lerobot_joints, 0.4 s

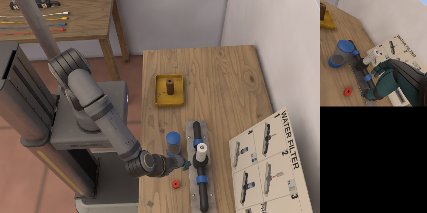R joints 68 17 15 115 45 48 -106, 365 -243 158, 0 0 -100, 93 37 0, 45, tips 13 10 105, 18 69 105, 3 68 106. Torso joints 563. Base. Camera 364 -583 1053, -4 55 -83, 100 -2 -6
{"j1.pos": 68.1, "j2.pos": 17.2, "j3.pos": 15.2, "j4.pos": 114.7, "j5.pos": 44.5, "j6.pos": 48.1, "j7.pos": -106.1, "grip.pos": 56, "thumb_x.pos": 12.5, "thumb_y.pos": 10.5, "thumb_z.pos": 104.6, "index_x.pos": 17.7, "index_y.pos": 68.5, "index_z.pos": 105.4, "middle_x.pos": 2.9, "middle_y.pos": 68.4, "middle_z.pos": 105.7, "t1.pos": 562.8, "forward.pos": 0.0, "left.pos": 0.0, "turn_left.pos": 0.0}

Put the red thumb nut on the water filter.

{"j1.pos": 70.5, "j2.pos": 33.6, "j3.pos": 16.7, "j4.pos": 115.6, "j5.pos": 51.7, "j6.pos": 35.1, "j7.pos": -122.2, "grip.pos": 56, "thumb_x.pos": 13.0, "thumb_y.pos": 10.8, "thumb_z.pos": 104.5, "index_x.pos": 17.6, "index_y.pos": 68.5, "index_z.pos": 105.4, "middle_x.pos": 3.0, "middle_y.pos": 67.9, "middle_z.pos": 105.7, "t1.pos": 562.9, "forward.pos": 0.0, "left.pos": 0.0, "turn_left.pos": 0.0}
